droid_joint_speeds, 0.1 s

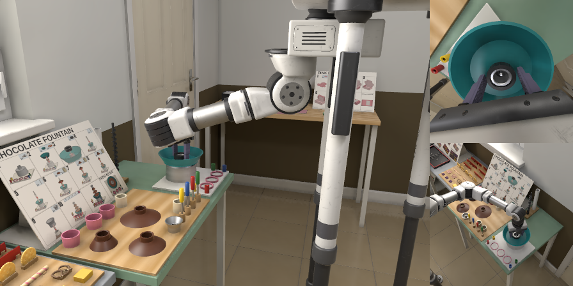R joints -15 71 87 97 109 94 -140, 667 -300 105, 1 -1 -100, 86 -52 1, 65. Torso joints 674. Base. Camera 176 947 562, 26 -92 -29, -96 -27 0

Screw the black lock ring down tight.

[-0.02, -0.10, -0.09, 0.02, 0.07, 0.06, -1.00, 0.41, 0.000, 0.000, 0.000, 0.00]
